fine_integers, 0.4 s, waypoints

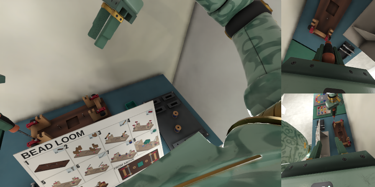R 415 -99 468, 0 71 -70, 100 0 0, 44. L 491 252 237, 0 0 -100, -95 -31 0, 29. Base. Head -31 50. Camera 105 -39 614, 55 -32 -77, -51 -86 0
41458,-9929,46785,-17558,-17518,-7334,4401,49099,25210,23651,25359,-18484,-24,2898,0,0,0,-5354,8808

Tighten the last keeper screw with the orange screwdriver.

41424,-9987,46730,-17592,-17506,-7326,4401,49099,25210,23651,31012,-4861,-127,1872,-7,-4,4,-5525,8645
